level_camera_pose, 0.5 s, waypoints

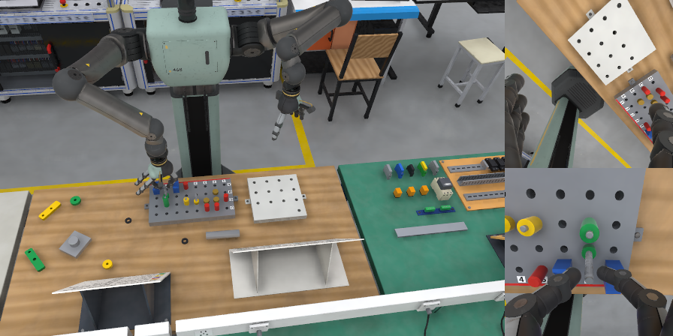R -297 1272 959, 0 100 0, -97 0 -23, 16, tips 0 -18 145, 23 101 131, 0 16 147, -23 102 129. L 165 1025 1068, 0 100 0, -59 0 -81, 126, tips 0 76 145, 23 -74 147, 0 -74 147, -23 -74 147. Base. Camera 1379, 3 77 64, 100 -4 0
R426818490500600500403500477016t500500500i500500500m500500500r500500500 L541756517500600500441500419126t500500500i500500500m500500500r500500500 B500500500

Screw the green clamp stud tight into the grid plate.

R426818490499600500420500439000t500510497i500501499m500484495r500499501
